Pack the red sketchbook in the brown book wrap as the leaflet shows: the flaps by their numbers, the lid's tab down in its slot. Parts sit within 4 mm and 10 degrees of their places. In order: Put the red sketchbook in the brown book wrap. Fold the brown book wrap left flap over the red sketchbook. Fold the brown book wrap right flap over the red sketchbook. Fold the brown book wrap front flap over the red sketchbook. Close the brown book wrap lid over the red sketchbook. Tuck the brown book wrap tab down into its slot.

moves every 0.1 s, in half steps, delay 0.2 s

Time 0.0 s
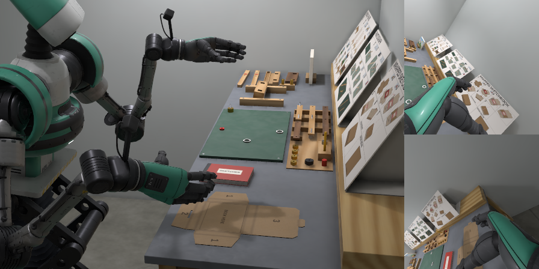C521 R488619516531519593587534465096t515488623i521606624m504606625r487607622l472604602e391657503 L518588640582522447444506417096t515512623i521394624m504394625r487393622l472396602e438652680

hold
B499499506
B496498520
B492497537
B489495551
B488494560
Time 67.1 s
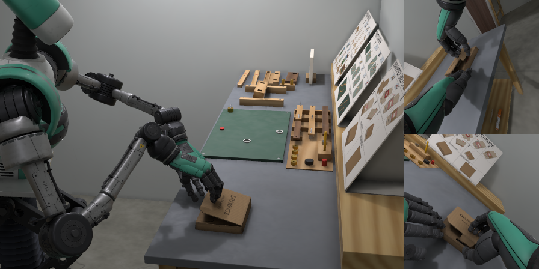C521 R497669578516599498598483486036t515521624i521572626m504572625r488573622l472575609e421659518 L484682617504600496444505583030t556396575i527357597m504347601r482355597l460377585e416630703

R512506492500500507500 Lm499516515
R511506495502500506500
R512508497501500504500
R512506497499500503500 Lm500515514
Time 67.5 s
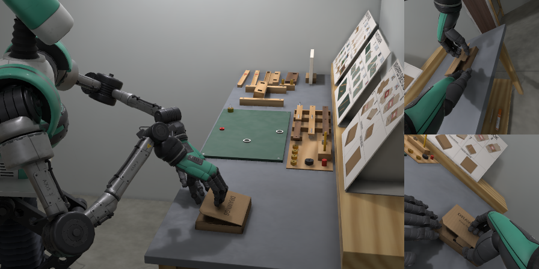C521 R500670576510599499598490486036t515521624i521572626m504572625r488573622l472575609e423658518 L484682617504600496444505583030t556396575i527357597m504347602r482355597l460377585e416630703

R513504498499500503500m500501500
R512506499
hold
R504504499
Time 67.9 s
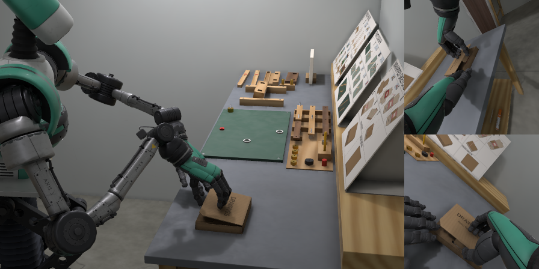C521 R502671575507600499599493486037t515520625i521572626m504571625r488573622l472575609e424658518 L484682617504600496444505583030t556396575i527357597m504347602r482355597l460377585e416630703

Rt500503499
Ri501501499 Lm499515515
hold
Rt500504500
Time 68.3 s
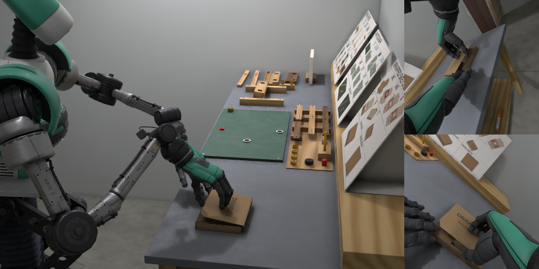C521 R502672575507600499599493486038t515519625i521572626m504572625r488573622l472575609e424658519 L484682617504600496444505583030t556396575i527357597m504347602r482355597l460377585e416630703

Rt500502500r500498500l500498500 Lm500514514
R502502499501500502500t500506499i499498500m500499500r500495500l500495500 Lm500515514
R502504499t501510499i499496500m500498500r500495500 Lm500516515
R503506501499500503500t501511498i499495500
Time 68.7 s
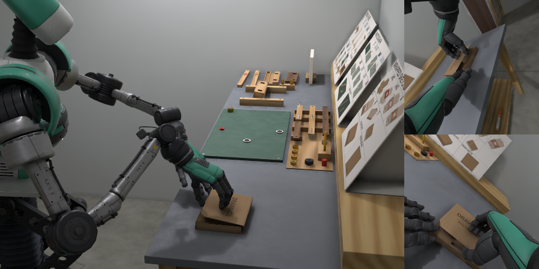C521 R502672575507600499599493486038t515520624i522573625m504573625r488573622l472575609e424658519 L484682617504600496444505583030t556396575i527357597m504346602r482355597l460377585e416630703

R503508501501500504500m500497500r500498500l500498500 Lm499516514
R503508501t500507499r500498500l500498500
Rt500505500i500498500
Rt500503500i501499500m500498500 Lm500514513
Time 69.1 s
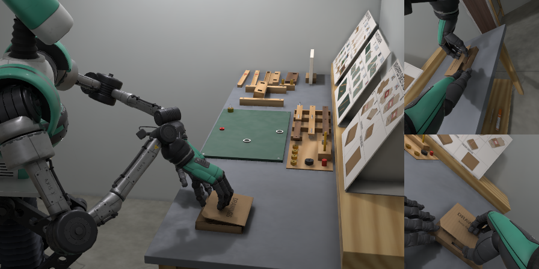C521 R502672575506600500599494486034t515523624i520571625m504573625r488568622l472570609e424658519 L484682617504600496444505583030t556396575i527357597m504347603r482355597l460377585e416630703

Rt500502500 Lm500514513
Rt500501499i501500500
R500504500498500501500 Lm500514513
R500500500499500498500t500501500i500501500m500499500
R497498499
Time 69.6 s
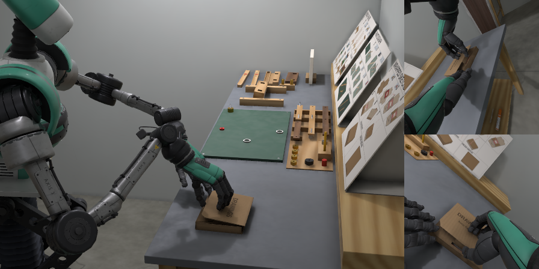C521 R502672575506600500599494485035t515521624i521571625m504573625r488567622l472569609e424658519 L484682617504600496444505583030t556396575i527357597m504347602r482355597l460377585e416630703

R496498501t500501500 Lm500514513
Rm500499500r500499500l500499500
R498500501m500501500r500507500l500506500
hold
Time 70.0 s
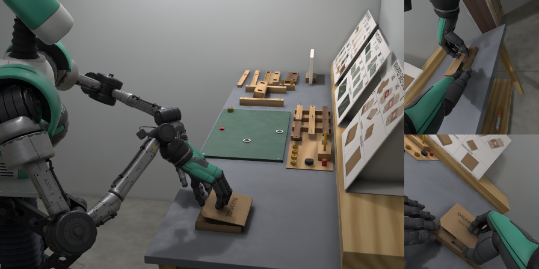C521 R502672575507600499599493486034t515522624i521571625m504572625r488567622l472569609e424658518 L484682617504600496444505583030t556396575i527357597m505347602r482355597l460377585e416630703

Rr500506500 Lm499514513
Rt500499500i500501500
Rl500501500
R503502501
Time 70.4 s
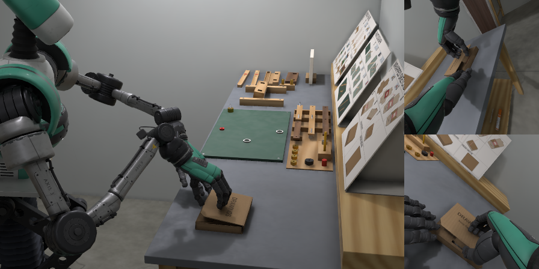C521 R501672575507600499599493486035t515522624i521571625m504573625r488573622l472574609e424658518 L484682617504600496444505583030t556396575i527357597m505347602r482355597l460377585e416630703

hold
R503504501
R503506501499500503500
R500508500501500504500
R502506499
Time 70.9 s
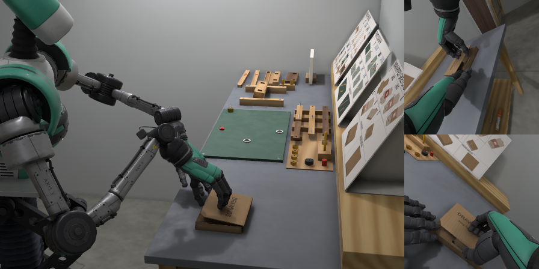C521 R501672575507600499599493486036t515522624i521572625m504573625r488573622l472575609e424658519 L484682617504600496444505583030t556396575i527357597m504347602r482355597l460377585e416630703

Rm500500501
hold
hold
R498504501499500491500
R496508501498500482500
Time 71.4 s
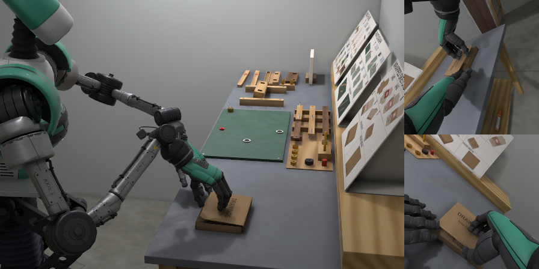C521 R501673575505600500599495486036t515522624i521572625m504572625r488573622l472575609e424658519 L484682617504600496444505583030t556396575i527357597m504347602r482355597l460377585e416630703

R494510502498500482500 L499512503
R494512502497500485500 L501508504
R497512502499500491500 L506504505
R498512501m500499500 L509500506m499513512
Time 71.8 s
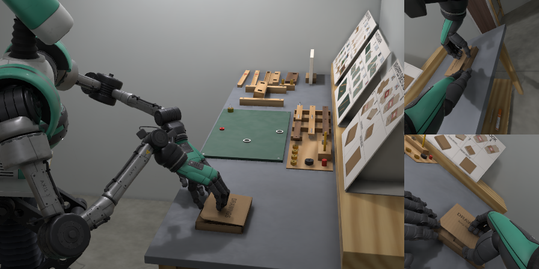C521 R501674575516599498598483486036t515521624i521572625m504573626r488573622l472575609e421659516 L484681617504600497444505583029t556396575i527357597m504347603r482355597l460377585e416630703

R501512502 L511496512m498512511
L513496520m497510509
R503510501m500498499 L515496529
R504510499t500499501 L512492533m499498498
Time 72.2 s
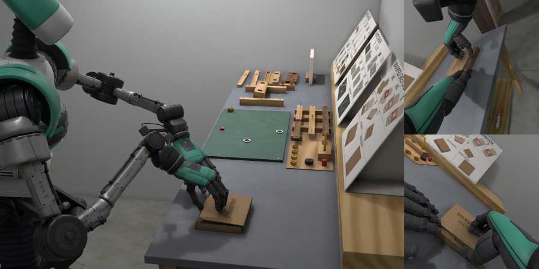C521 R500674576520598498597480486036t515522624i521572625m504574626r488573622l472575609e419659515 L486680618502600498444503583027t556396575i527357597m505353608r482355597l460377585e417629703

R504512499502500506500t500499501 L510484539500502500500m500492493
R504514499502500511500 L506480544495504496500m501490491
R504514499501500516500 L505478547491504494500m501492492
R506516498501498516500 L504478545489504495500
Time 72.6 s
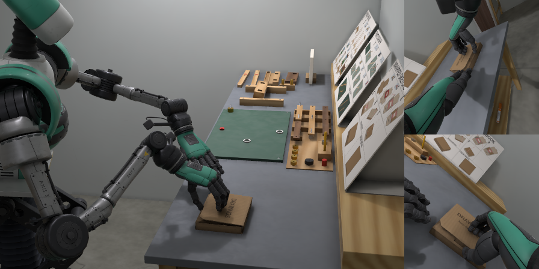C521 R501674576517599498598483486036t515521624i521572625m504572625r488573622l472575609e420659516 L488677626502600499445502583027t556396575i527357597m503353608r482355597l460377585e416626705

R504516499501498516500 L502476542488504493500
R503518501500500514500m501500501 L500474539488502493500
R503518501501500512500m501501501 L500474536487502492500
R500522500501500512500i500502501 L500476532486502493500
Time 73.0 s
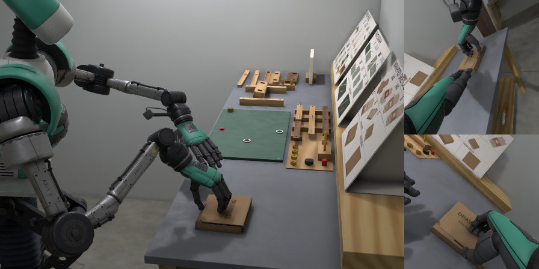C521 R501675576506600500599494486035t515521625i521571625m504571624r488573622l472575609e422659518 L488672635507599490447512584030t556396575i527357597m504346602r482355597l460377585e409623711

Rt501501500 L502486521
Ri500503502m500503502 L503496508497500499500e495490506
Rt500501500
Ri500504502m500504502
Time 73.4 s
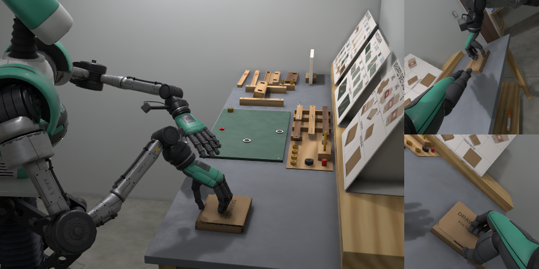C521 R502674576503600500599497485035t515521625i521571625m504571624r488573622l472575609e424659520 L488668640511598482449521583030t556396575i527357597m504346602r482355597l460377585e403621715

hold
Ri500505501
Rm500505502 L504504499
hold
Ri500505501 L504504499
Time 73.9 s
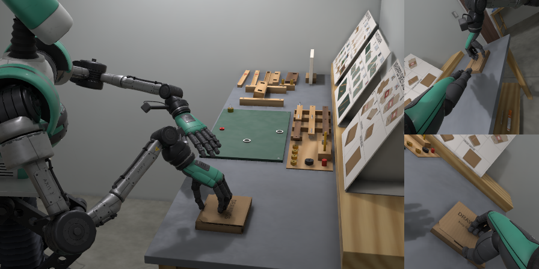C521 R501674576503600501599497485034t515521625i521571626m504571625r488573622l472575609e424659519 L488667640511598482449521583030t556396575i527357597m504346602r482355597l460377585e403620715

Ri500506501
Rm500505502
Rm500506502
R499516498499500503500t500496499i500511500m500510501r500504500l500504500
R496502498498500494500t500490500i501518500m500517501r500510500l501507500
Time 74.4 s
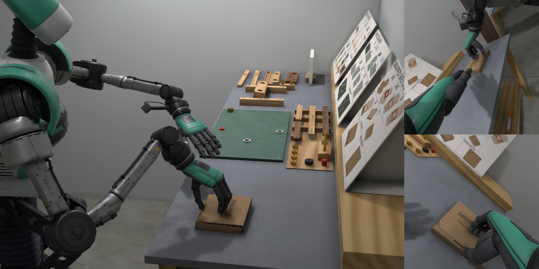C521 R501674576503600500599497486035t515521625i521571625m504571625r488573622l472575609e424659519 L488668640511598482449521583030t556396575i527357597m504346602r482355597l460377585e403620715

R497488495497500485500t500485500i501525499m500520501r500513500l500515500e494496480
R497472495498498482500t500485500i500516499m499522499r500514500l501512499
R494464487498494482500i500504500m500507499
R490462478499490484500i499496500m500499499l500503499
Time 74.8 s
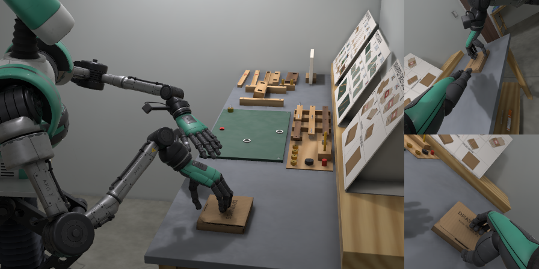C521 R501673575509600499599491486060t515513625i521588626m504586626r488582622l472584610e422659517 L489668640511598482449521583030t556396575i527357597m504346602r482355597l460377585e403620715

R488464465499484484500
R487464453499478484500
R485464442500472486500
R482464435501468487500m500499500
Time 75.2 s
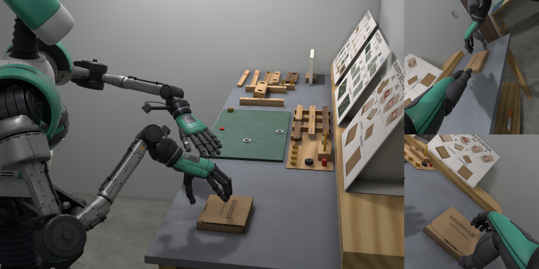C521 R500665570522597499597478493074t515503624i521591625m504592625r487591622l473591609e419656508 L489668640511598482449521583030t556396575i527357597m504346602r482355597l460377585e403620715

R485470450500474490500
R491484477501486494500
hold
hold
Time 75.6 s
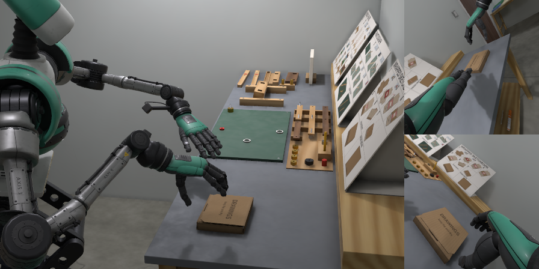C521 R497658559532595505594468513073t515503624i521591625m504591625r487591622l472593608e408645489 L489668640511598482449521583030t556396575i527357597m504346602r482355597l460377585e403620715

hold
hold
hold
hold
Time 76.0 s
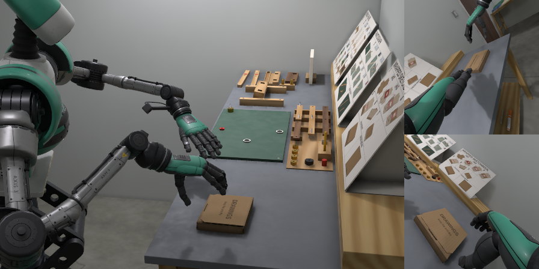C521 R497657558532595506593467515073t515503624i521591625m504591625r487591622l472593608e407643488 L489668640511598482449521583030t556396575i527357597m504346602r482355597l460377585e403620715

hold
hold
hold
hold
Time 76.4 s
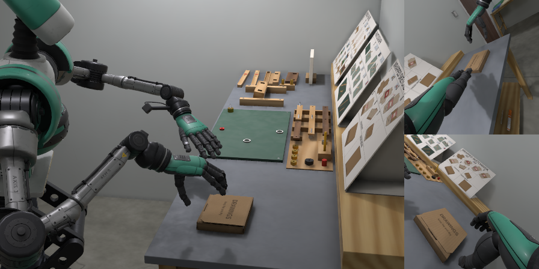C521 R497657558532595506593467515073t515503624i521591625m504591625r487591622l472593608e407643488 L489668640511598482449521583030t556396575i527357597m504346602r482355597l460377585e403620715

hold
hold
hold
hold
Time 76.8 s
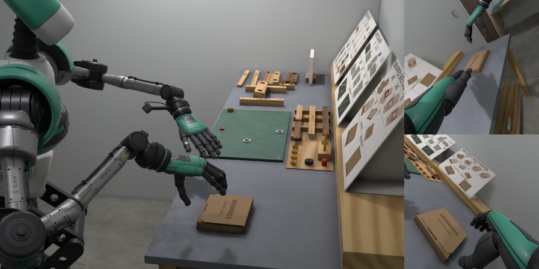C521 R497657558532595506593467514073t515503624i521591625m504591625r488591622l472593608e407643488 L489668640511598482449521583030t556396575i527357597m504346602r482355597l460377585e403620715

done
